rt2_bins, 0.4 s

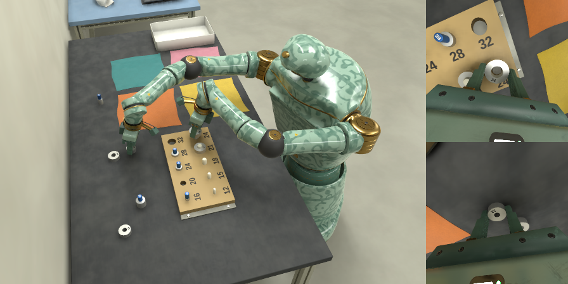R 749 -305 18, 16 -12 -98, 64 77 1, 35. L 517 -204 65, 14 -21 -97, -81 -58 1, 46. Base. Camera 1055 689 1078, -40 -57 -72, -82 57 0

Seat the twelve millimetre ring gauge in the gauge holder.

0 128 128 128 128 128 128 197 128 128 120 128 128 128 170 128 128 128
